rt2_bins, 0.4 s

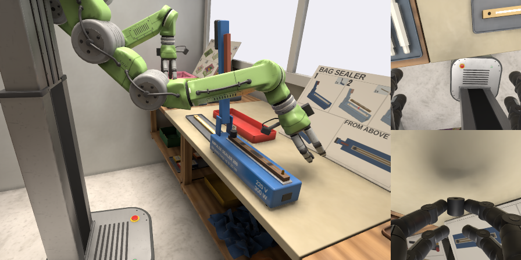R 674 -389 73, 56 -26 -79, 43 90 0, 19, tips 19 -17 147, 18 17 147, -18 15 146, -18 -17 146. L 341 186 169, 0 0 -100, 0 -100 0, 126, tips 18 74 147, 18 -74 147, -18 -74 147, -18 74 147. Base. Camera 212 -887 381, 22 89 -39, 97 -22 3

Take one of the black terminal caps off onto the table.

0 132 131 104 119 109 111 223 128 128 128 128 128 128 128 128 128 128 128 128 128 128 128 128 128 128 0 128 128 128 128 128 128 128 128 128 128 128 128 128 128 128
